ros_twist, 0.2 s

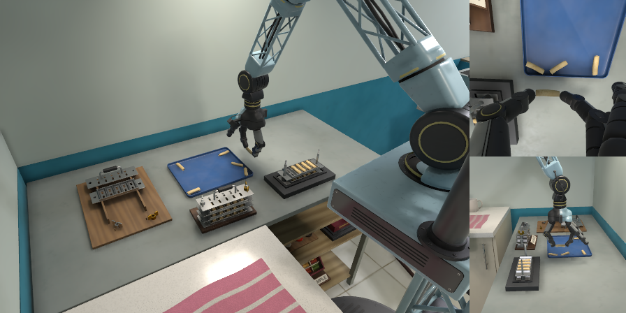R 673 69 915, 1 -1 -100, 99 -11 1, 46, tips 0 -36 176, 30 118 162, 0 34 178, -30 121 160. Base. Camera -162 745 1590, 67 -49 -56, -58 -82 1

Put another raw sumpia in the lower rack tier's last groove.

twist: {linear: {x: -0.221, y: -0.174, z: 0.030}, angular: {x: 0.03, y: -0.01, z: 0.05}}
gripper: {position: 0.043}
thumb: {thumb_x: 0.000, thumb_y: 0.000, thumb_z: 0.000}
index: {index_x: 0.000, index_y: 0.000, index_z: 0.000}
middle: {middle_x: 0.000, middle_y: 0.000, middle_z: 0.000}
ring: {ring_x: 0.000, ring_y: 0.000, ring_z: 0.000}
cmd_vel: {linear: {x: 0.000, y: 0.000}, angular: {z: 0.00}}
